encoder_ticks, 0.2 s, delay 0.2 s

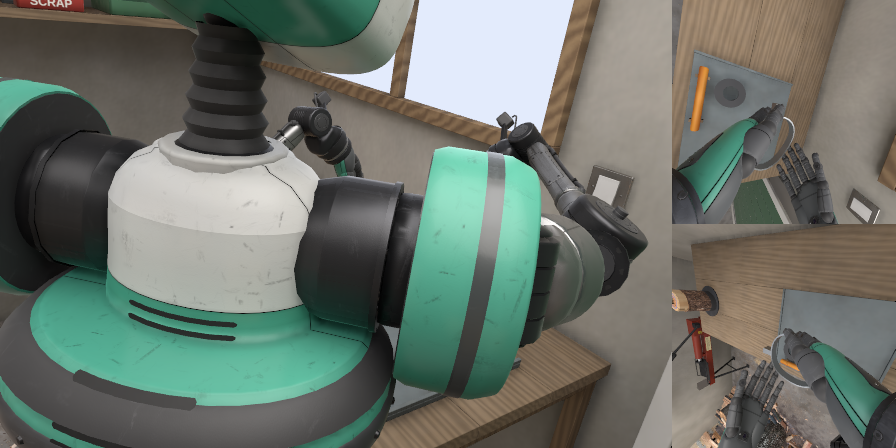R joints 77 34 -60 52 110 -78 82, 626 -135 325, -11 98 -16, 43 -10 -90, 29, tips 55 104 75, 26 143 97, 4 153 102, -18 145 98, -40 123 85. L joints 53 1 -30 78 40 -75 133, 627 -88 327, 35 -92 -16, -35 -28 89, 29, tips 55 -104 74, 27 -143 97, 4 -153 103, -18 -146 96, -40 -123 85. Torso joints 378. Base. Camera -393 -171 643, 91 16 -38, 22 -97 11
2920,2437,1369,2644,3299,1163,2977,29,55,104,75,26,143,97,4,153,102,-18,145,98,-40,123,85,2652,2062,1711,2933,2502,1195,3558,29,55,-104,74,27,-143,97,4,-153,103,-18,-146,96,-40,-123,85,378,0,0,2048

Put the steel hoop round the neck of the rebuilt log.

2910,2429,1380,2641,3321,1162,2968,14,56,104,75,26,143,97,3,144,110,-16,136,107,-40,123,85,2643,2055,1718,2932,2514,1220,3551,28,55,-104,74,26,-143,97,3,-151,105,-16,-130,111,-40,-122,85,378,51,50,2049
